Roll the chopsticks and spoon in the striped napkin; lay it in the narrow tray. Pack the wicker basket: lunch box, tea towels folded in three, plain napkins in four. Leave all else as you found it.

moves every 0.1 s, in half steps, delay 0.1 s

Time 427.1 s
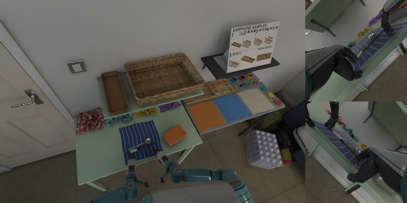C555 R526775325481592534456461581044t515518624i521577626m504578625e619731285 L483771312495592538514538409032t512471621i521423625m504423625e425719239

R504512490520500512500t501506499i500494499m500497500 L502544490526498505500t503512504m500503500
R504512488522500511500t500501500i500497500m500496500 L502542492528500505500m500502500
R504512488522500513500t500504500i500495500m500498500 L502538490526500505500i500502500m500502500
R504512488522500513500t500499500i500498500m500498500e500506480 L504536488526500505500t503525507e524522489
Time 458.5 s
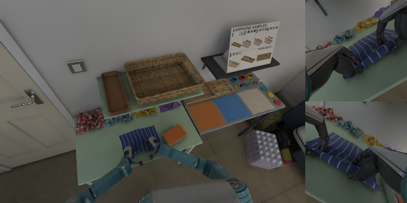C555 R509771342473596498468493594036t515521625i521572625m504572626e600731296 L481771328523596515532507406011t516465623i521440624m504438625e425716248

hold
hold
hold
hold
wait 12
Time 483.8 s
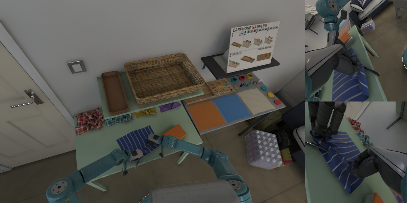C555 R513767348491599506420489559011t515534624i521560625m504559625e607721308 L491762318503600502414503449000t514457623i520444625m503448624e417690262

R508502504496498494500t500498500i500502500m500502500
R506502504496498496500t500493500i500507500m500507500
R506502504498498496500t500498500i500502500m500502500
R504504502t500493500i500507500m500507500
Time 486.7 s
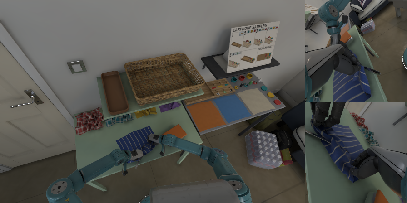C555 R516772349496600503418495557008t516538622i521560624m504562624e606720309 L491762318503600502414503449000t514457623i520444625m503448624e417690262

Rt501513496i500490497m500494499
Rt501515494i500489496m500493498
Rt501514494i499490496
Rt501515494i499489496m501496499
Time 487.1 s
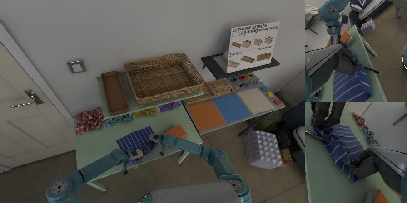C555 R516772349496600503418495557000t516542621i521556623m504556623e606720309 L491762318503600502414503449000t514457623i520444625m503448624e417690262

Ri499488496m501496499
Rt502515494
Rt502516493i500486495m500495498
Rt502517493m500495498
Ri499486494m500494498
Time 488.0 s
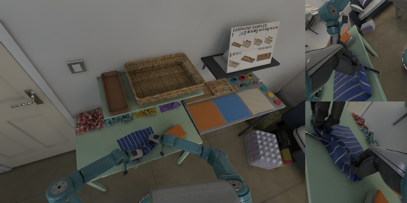C555 R516772349496600503418495557000t517543622i522556625m504553623e606720309 L491762318503600502414503449000t514457623i520444625m503448624e417690262

R502488498t501518492m500496499
R502484496
R502482498i497484493
R502480498t501518492m500496498
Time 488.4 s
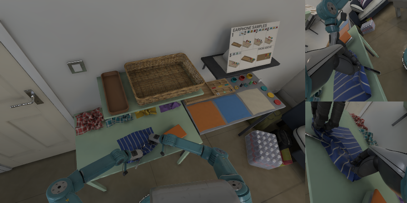C555 R516769348496600503418495557000t517544622i523556625m504552623e607720309 L491762318503600502414503449000t514457623i520444625m503448624e417690262

R502484498
R500488498
Ri497483493
hold
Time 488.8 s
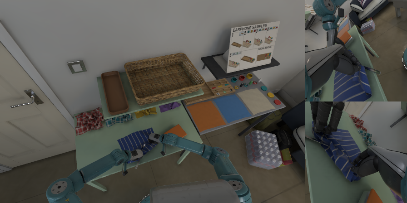C555 R516766348496600503418495557000t517544622i523556625m504551623e607719310 L491762318503600502414503449000t514457623i520444625m503448624e417690262

hold
Rt502519491m501496498
hold
hold
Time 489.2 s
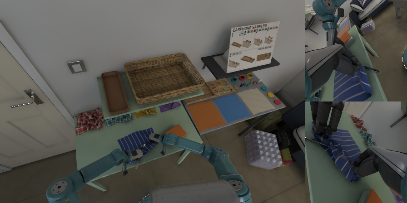C555 R516766348496600503418495557000t516544622i521556625m504551623e607719310 L491762318503600502414503449000t514457623i520444625m503448624e417690262

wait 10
R500506500
R500512500
R498516500
R498516502
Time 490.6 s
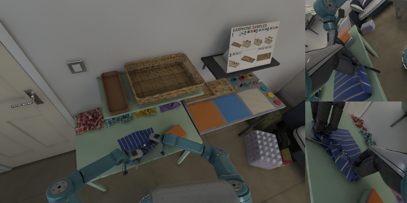C555 R516767348496600503418496557000t516544622i521556625m505551623e607719309 L491762318503600502414503449000t514457623i520444625m503448624e417690262

R498516502
R498514502t502518492m500496498
R498508502t501513495i499487495m500498499
Rt500501500i500496498m500504501
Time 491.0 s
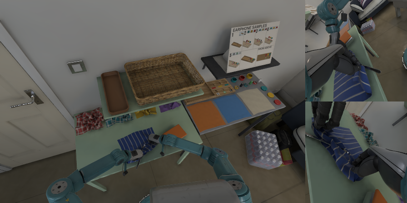C555 R516771348496600503418495557000t516544622i521556625m504551623e606720309 L491762318503600502414503449000t514457623i520444625m503448624e417690262

R500502502t499491502i500503500m500508502
Rt499490502i500504500m500508502
Rt499490502m500506501
Rt500495501
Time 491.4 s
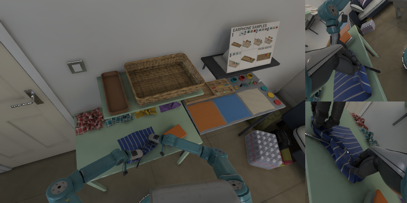C555 R516771348496600503418495557006t515537624i521558625m504558625e606720309 L491762318503600502414503449000t514457623i520444625m503448624e417690262

Rt500496500i500503500m500503500
hold
hold
Rt500498500i500502500m500502500
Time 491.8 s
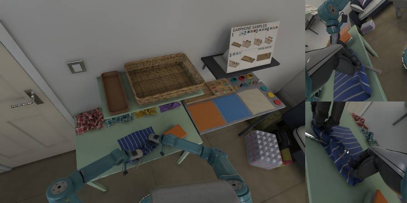C555 R516771348496600503418495557015t515532624i521562625m504562625e606720309 L491762318503600502414503449000t514457623i520444625m503448624e417690262

Rt500497500i500503500m500503500
R500502502
hold
R500500500t500497500i500502500m500503500
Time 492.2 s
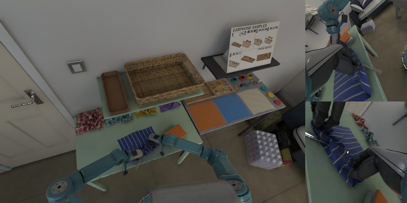C555 R516771348496600503418495557021t515529624i521565625m504565625e606720309 L491762318503600502414503449000t514457623i520444625m503448624e417690262

Rt500496500i500503500m500503500
Rt501495500
Rt501497500
hold
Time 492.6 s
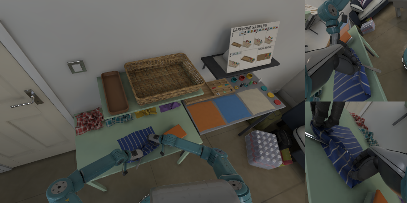C555 R516771349496600503418495557027t515526624i521568625m504568625e606720309 L491762318503600502414503449000t514457623i520444625m503448624e417690262

R498494502
R498486502
R496476500t500501500
R496470500
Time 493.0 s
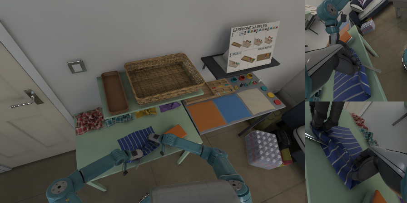C555 R516770349496600503418495557029t515524624i521568625m504568625e606720309 L491762318503600502414503449000t514457623i520444625m503448624e417690262

R494472500
R492476500498500500500t500501500i500499500m500499500
R490482502496498500500t500503500i500498500
R486486506496494500500t500501500m500498500
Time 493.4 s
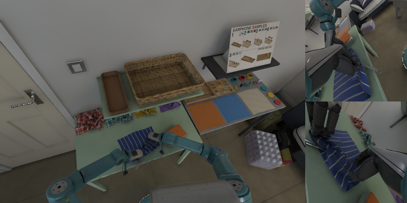C555 R514764349496600502418496557028t516525624i521568625m504568625e605718311 L491762318503600502414503449000t514457623i520444625m503448624e417690262

R482492510494490500500t500502500
R478494513492488502500t500507499i500496499m500497499
R478496515490486502500t499500500i500499500m500499500
R480494514490486502500t500504499i500497499m500498499
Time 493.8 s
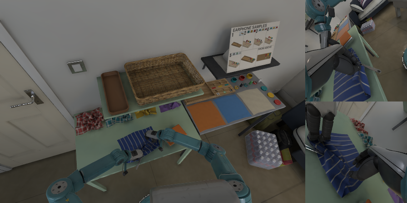C555 R511762350496600498415498552022t516529624i521566625m504566625e602716314 L491762318503600502414503449000t514457623i520444625m503448624e417690262

R484494512492488500500t500499501i500500501m500499501
R488496508494492500500t500502500i500499500m500499500
R492498504t500507498i500496499m500498499
Rt500499500i501500500m499500500e500494506
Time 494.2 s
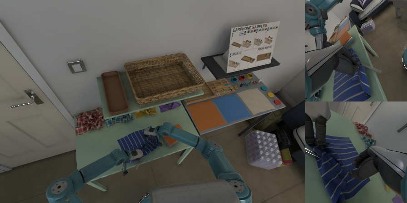C555 R507761353496600491411500545019t515530624i521564625m504564625e597713317 L491762318503600502414503449000t514457623i520444625m503448624e417690262

Ri500501501m500501501
Rm500501501
R500500500498500500500
R500502498494502498500m500499500
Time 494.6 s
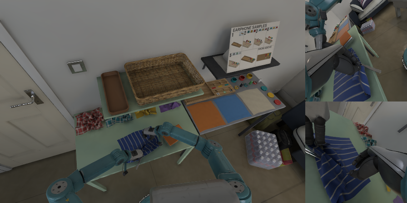C555 R507761353496599491410500545019t515530624i521564626m504565626e597712318 L491762318503600502414503449000t514457623i520444625m503448624e417690262

R498504496490504492500i500499499
R496506494484506488500t500501501i500499500
R494508494480510486500t500501500m500499500
R494510492476512487500t500503499i500497499m500498499
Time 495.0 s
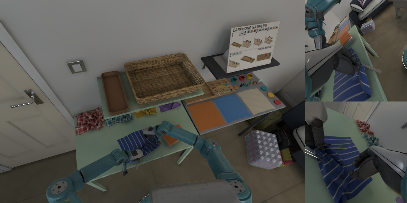C555 R507762352500599484412508547019t515530624i521563625m504564626e594712319 L491762318503600502414503449000t514457623i520444625m503448624e417690262

R494512492474514485500t500501500i500499500m500499500
R494510492474514485500
R494510490476514485500t500500501m500499500
R496512488478514487500m500499500
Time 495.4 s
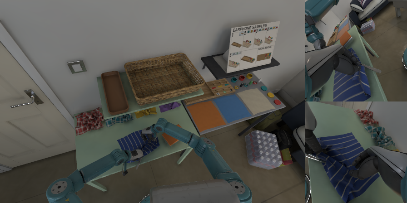C555 R506764349508593465418526552016t515531624i521562625m504563625e585710320 L491762318503600502414503449000t514457623i520444625m503448624e417690262

R496510488480512488500t500501500i500499500
R498508486486508492500
R498506484490506496500
R500506480
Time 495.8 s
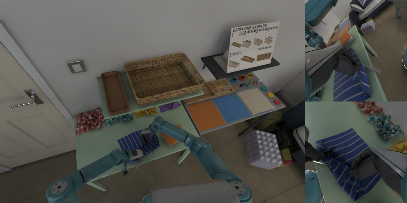C555 R505766346512586451426540553015t515532625i521562626m504562625e579709320 L491762318503600502414503449000t514457623i520444625m503448624e417690262

R501502478
R503502474
R501502472
R501502476500500498500
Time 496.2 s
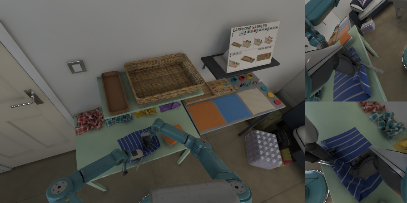C555 R505766341511585449427542554014t515532625i521561626m504562625e581711319 L491762318503600502414503449000t514457623i520444625m503448624e417690262

R502502482
R502506488
R502510492
R500510496
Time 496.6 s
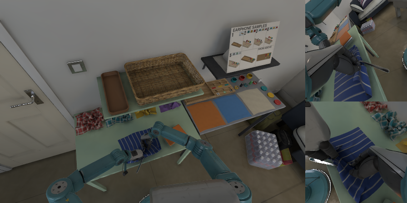C555 R505767337512585449427542554014t515532625i521561626m504562625e583712318 L491762318503600502414503449000t514457623i520444625m503448624e417690262

R500508498
R500506500
R502502504
R504500510
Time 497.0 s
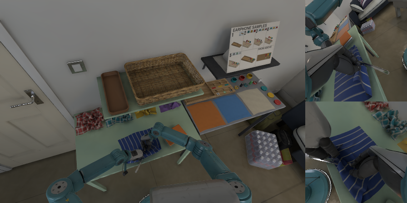C555 R506769337512585449427542554014t515532625i521561625m504562625e583713317 L491762318503600502414503449000t514457623i520444625m503448624e417690262

R506500516
R506500520
R509500522i501502500
R511500524
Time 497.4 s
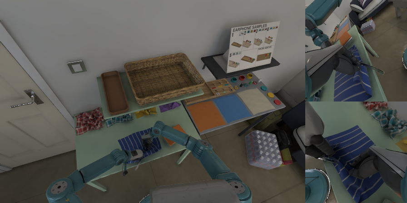C555 R507769340512585449427543554014t515532625i521560625m504562625e583712318 L491762318503600502414503449000t514457623i520444625m503448624e417690262

R511500528
R511500530
R511500528
R513500528
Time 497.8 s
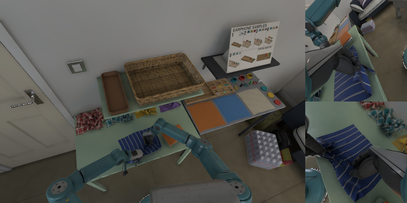C555 R509769345512585449427542553014t515532625i522562625m504562625e582711319 L491762318503600502414503449000t514457623i520444625m503448624e417690262

R513502530i499501501
R511500528i499500500
R509500524
R508500520i500499500
